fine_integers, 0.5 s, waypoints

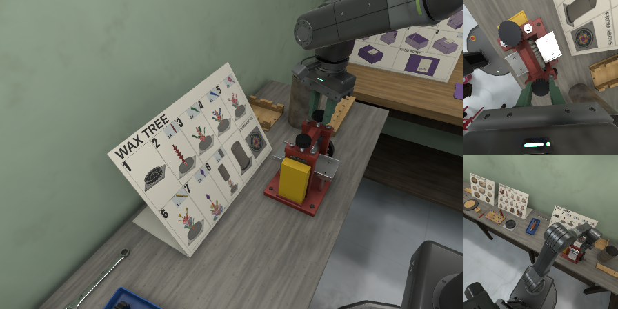R 470 -234 199, 0 0 -100, 93 -36 0, 33. Camera 327 355 626, 42 -59 -69, -84 -54 -5
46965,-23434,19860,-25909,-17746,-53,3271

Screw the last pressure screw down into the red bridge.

46985,-23534,19887,-31414,-479,-36,2369
